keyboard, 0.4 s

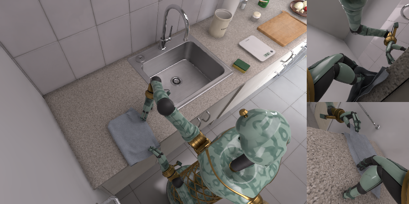R 18 944 495, 0 100 0, -47 0 -88, 69, tips 13 -2 105, 18 80 105, 3 80 105. L 38 924 288, -72 20 67, 15 98 -14, 0, tips 13 -33 105, 18 -44 105, 4 -42 105. Camera 1867, 4 85 52, 100 -5 0

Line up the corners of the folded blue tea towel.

R> r1 w1 middle 0 1 1 L> d10 w10 k2 l2
